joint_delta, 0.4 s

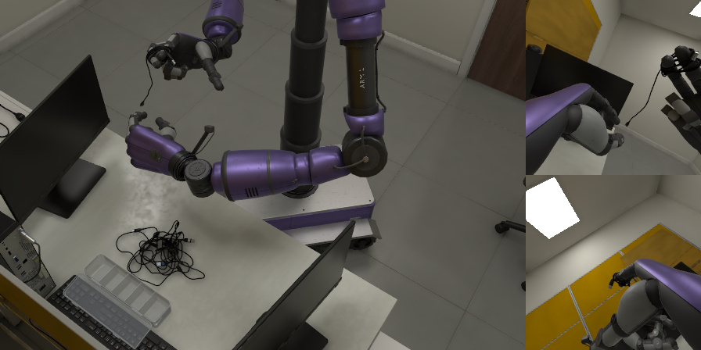R joints 16 19 -75 95 43 38 41, 443 224 1179, 0 99 14, 83 -8 55, 168, tips 26 -18 216, 42 186 217, 11 183 219, -17 71 115, -37 68 105. L joints -8 31 -11 94 119 -43 -34, 584 234 1001, -1 -92 -38, -95 12 -27, 11, tips 26 -55 217, 37 -108 219, 3 -76 128, -17 -70 115, -38 -69 102. Torso joints 765. Camera 471 1529 2286, -12 -62 -78, -98 17 2

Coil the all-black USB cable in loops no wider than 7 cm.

R501500500500500501500500i501505498m498502499r500499500l500500499 L543432495437531446408501t500500500i499500500m499500501r500500500l501500502
